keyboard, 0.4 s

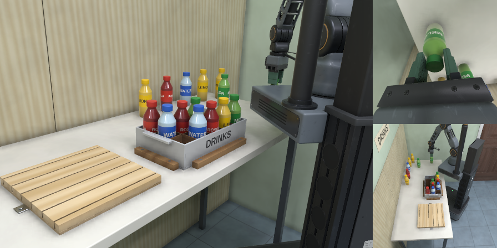R 379 254 1314, 0 100 0, -65 0 -76, 33. Base. Camera 388, 1 33 94, 100 -4 0

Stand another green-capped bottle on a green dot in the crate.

> r3 x33
